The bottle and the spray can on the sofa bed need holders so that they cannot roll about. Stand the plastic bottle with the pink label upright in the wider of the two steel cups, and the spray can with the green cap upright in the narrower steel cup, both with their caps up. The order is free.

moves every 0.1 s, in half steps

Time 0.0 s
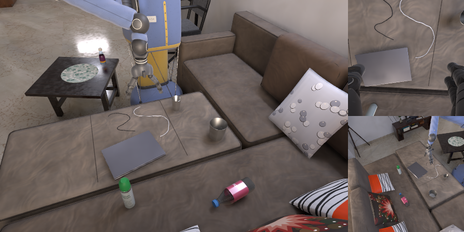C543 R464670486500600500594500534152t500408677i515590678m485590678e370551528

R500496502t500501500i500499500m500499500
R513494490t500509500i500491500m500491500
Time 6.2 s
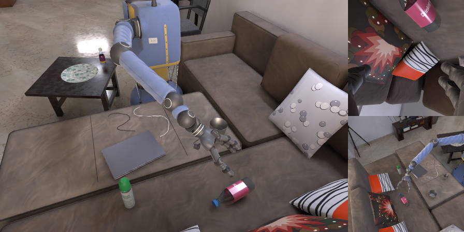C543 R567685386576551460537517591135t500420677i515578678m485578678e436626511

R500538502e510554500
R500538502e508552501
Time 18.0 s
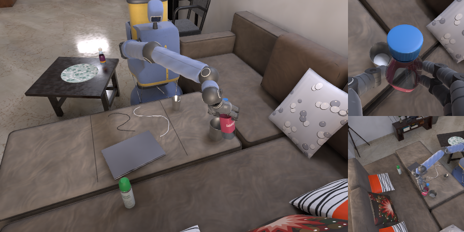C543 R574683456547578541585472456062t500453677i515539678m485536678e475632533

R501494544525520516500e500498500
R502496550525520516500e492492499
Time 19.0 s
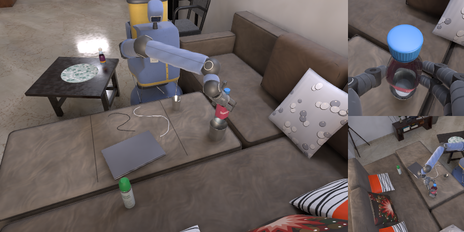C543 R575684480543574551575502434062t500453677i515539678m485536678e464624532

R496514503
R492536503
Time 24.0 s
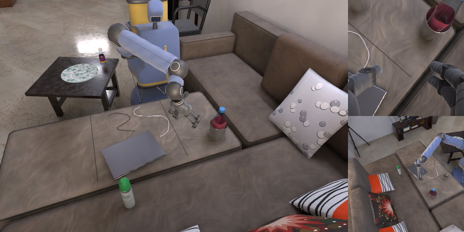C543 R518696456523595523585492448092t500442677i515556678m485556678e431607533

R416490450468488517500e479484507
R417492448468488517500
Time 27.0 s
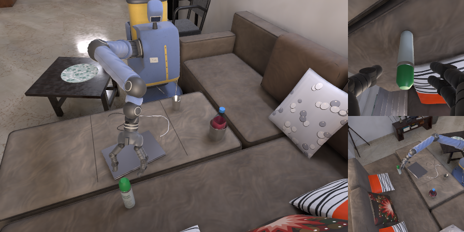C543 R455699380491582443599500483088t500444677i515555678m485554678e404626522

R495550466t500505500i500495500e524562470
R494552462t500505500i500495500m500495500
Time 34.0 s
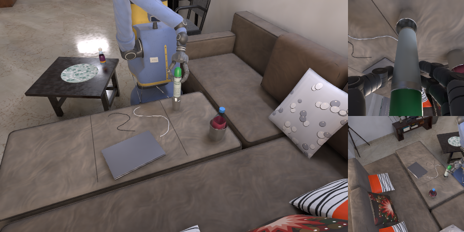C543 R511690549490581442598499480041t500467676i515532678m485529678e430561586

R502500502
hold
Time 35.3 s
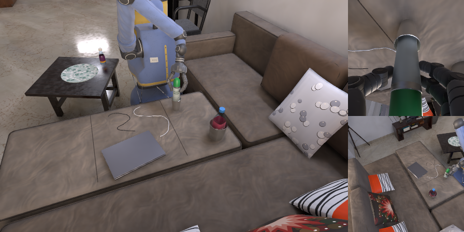C543 R510710549490582444598499480041t500467676i515532678m485529678e440568575

R500512502e506508489
Re502506490
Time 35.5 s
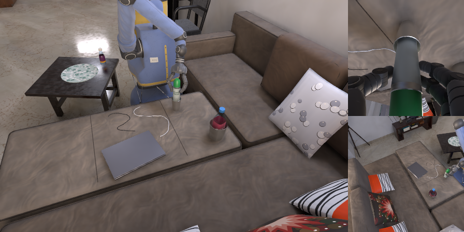C543 R510710549490582444598499480041t500467676i515532678m485529678e441569575

hold
hold
R500498502500500500500
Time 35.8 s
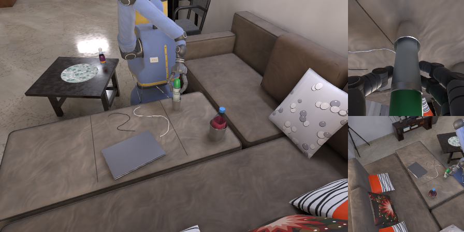C543 R510711549490582444598499480041t500467676i515532678m485529678e441569575

hold
hold
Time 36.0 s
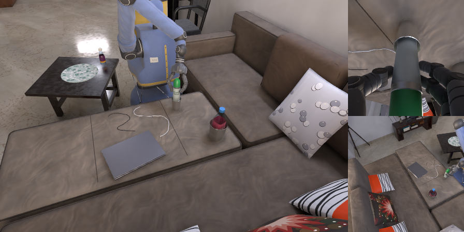C543 R510710549490582444598499480041t500467676i515532678m485529678e440569575

hold
R500496502
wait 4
R500498502t500511497i500491498m500492498
Rt500501500i500499500m500499500
Rt500499500i500501500m500501500
Rt500497500i500503500m500503500
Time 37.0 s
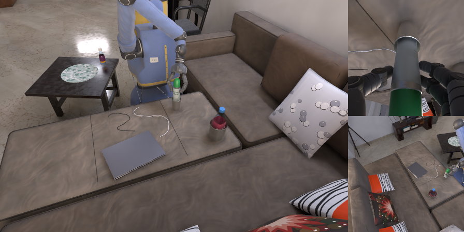C543 R510710549490582444598498480044t500465677i515533678m485531678e440569575

Rt500497500i500504500m500504500
Rt500492500i500508500m500510500
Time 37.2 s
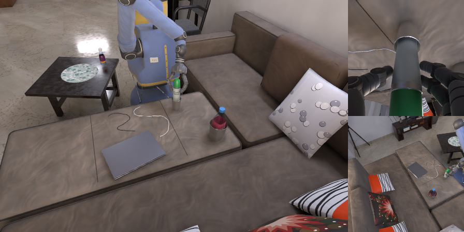C543 R510710549490582444598498480049t500463676i515536678m485533678e440569575

Rt500485500i500515500m500517500
Rt500481500i500519500m500521500
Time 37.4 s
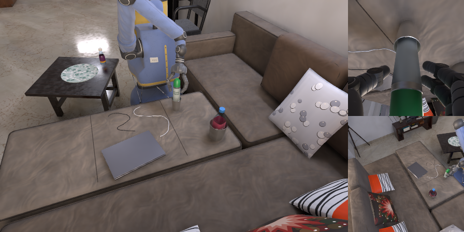C543 R510710549490582444598498480067t500454677i515544678m485543678e440569575

hold
hold
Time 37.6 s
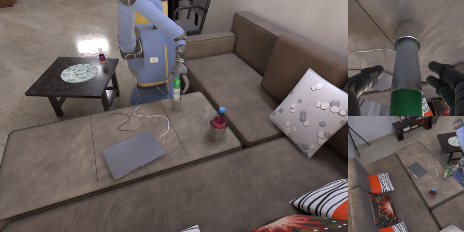C543 R510710549490582444598498480087t500445677i515554678m485554678e440569575

hold
Ri500501500
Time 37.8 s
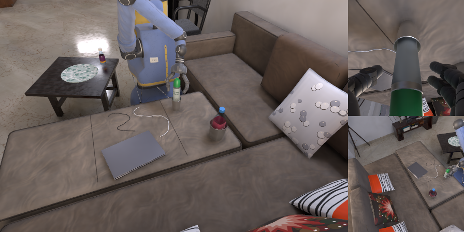C543 R510710549490582444598498480089t500444677i515555678m485555678e440569575

R501490508
R503478518
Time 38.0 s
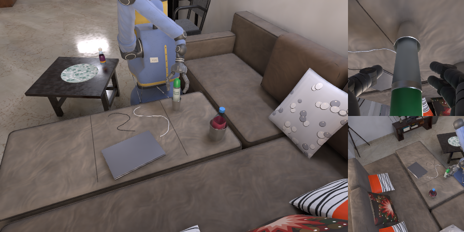C543 R510709550490582444598499480089t500443677i515556678m485555678e440568576

R507456533
R509428547e471466549
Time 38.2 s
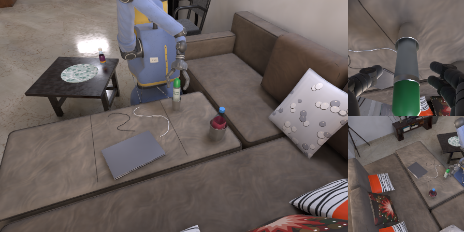C543 R511704554490582444598498480090t500443677i515556678m485555678e439566579

R510410555e461458563
R511402557e460460567
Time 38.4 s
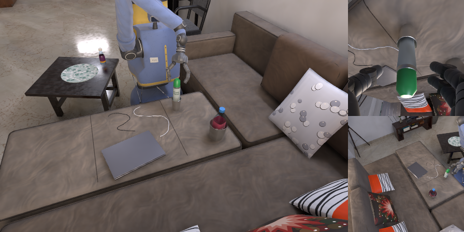C543 R512693560490582444598498480090t500443677i515556678m485555678e434562586

R510402551e459464563
R508400541e457468561
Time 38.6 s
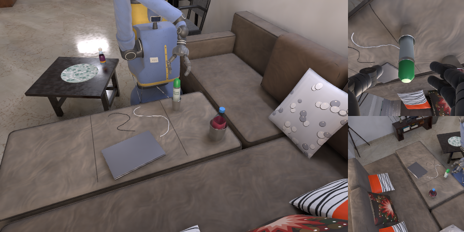C543 R513683565490582444598498480090t500443677i515556678m485555678e430558593

R507410531e461476552
R506428523e471482539
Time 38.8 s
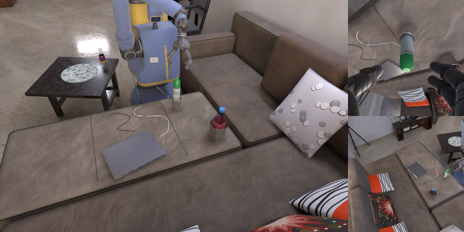C543 R514673568491582444598498480090t500443677i515556678m485555678e425555600

R504454514e484490525
R503480506e493496509
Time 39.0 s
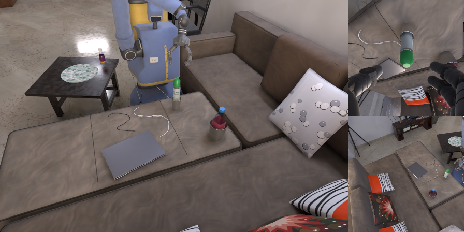C543 R514669569490582444598498480090t500443677i515556678m485555678e423553603

Re498500500
R502500502500500500500
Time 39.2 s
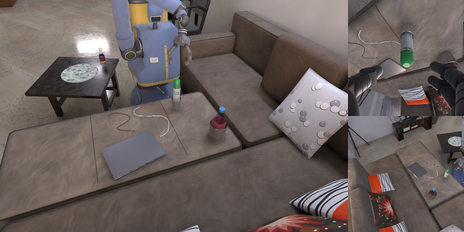C543 R514669569490582444598498480090t500443677i515556678m485555678e423553603

hold
R500498502
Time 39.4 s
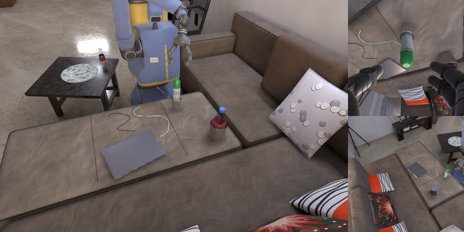C543 R514669569490583444598498480090t500443677i515556678m485555678e423553603

hold
hold
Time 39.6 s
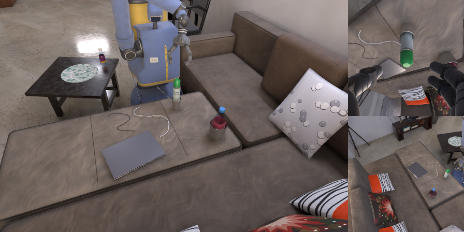C543 R514669569490583444598498480090t500443677i515556678m485555678e423553603

hold
hold
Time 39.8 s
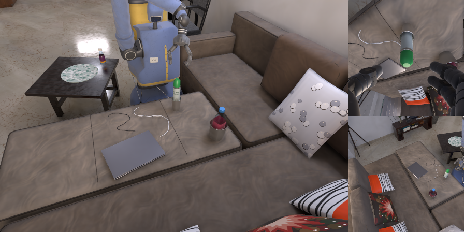C543 R514669569490583444598498480090t500443677i515556678m485555678e423553603

hold
hold
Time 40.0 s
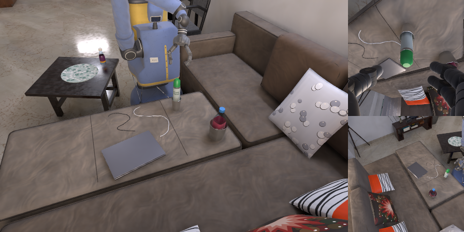C543 R514669569490583444598498480090t500443677i515556678m485555678e423553603

done
